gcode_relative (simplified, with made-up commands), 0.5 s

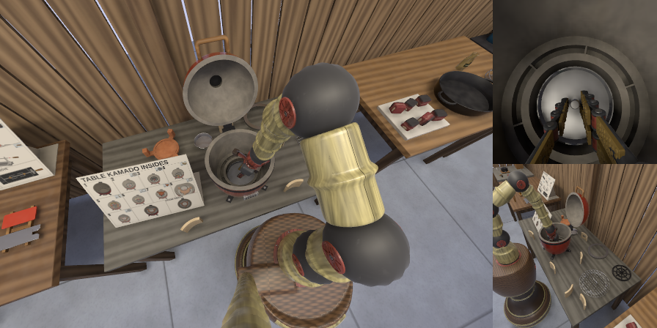R 425 187 68, 16 27 -95, 86 -51 0, 23. Base. Camera 38 189 932, 45 -3 -89, -6 -100 0

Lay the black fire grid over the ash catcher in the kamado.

G91 G1 X-1.0 Y-11.8 Z93.0 A0.2 B-0.1 C0.0 S29.4
